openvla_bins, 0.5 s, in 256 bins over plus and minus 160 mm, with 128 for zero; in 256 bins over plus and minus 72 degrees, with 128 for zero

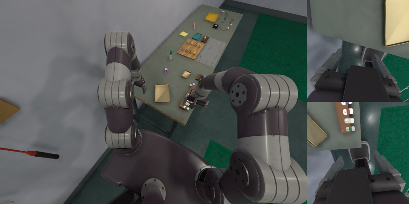R 238 26 713, 0 51 86, 89 38 -23, 94. L -110 -94 865, 0 51 86, 89 38 -23, 94. Camera 817, 0 -51 -86

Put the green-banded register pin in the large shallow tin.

128 145 158 128 128 128 255 128 128 128 128 128 128 255
